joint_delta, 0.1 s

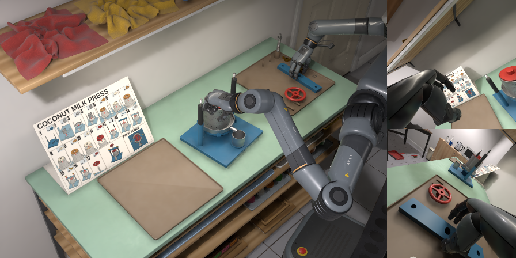R joints 26 72 -41 83 116 -61 -78, 514 -384 818, -1 2 -100, 26 97 1, 48, tips 16 15 124, 26 79 125, 6 79 125, -13 40 67. L joints -25 71 39 137 61 -62 32, 489 399 1162, 34 0 -94, -94 0 -34, 24, tips 17 -18 124, 26 -74 125, 6 -44 75, -13 -40 66. Torso joints 684. Base. Camera -144 1377 2236, 42 -57 -70, -81 -59 0

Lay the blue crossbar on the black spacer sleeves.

R502489491487498507490501t500500500i500500500m500500500r500500499 L500500501500501499499501t500501500i499500500m500500500r500500500 B500500500
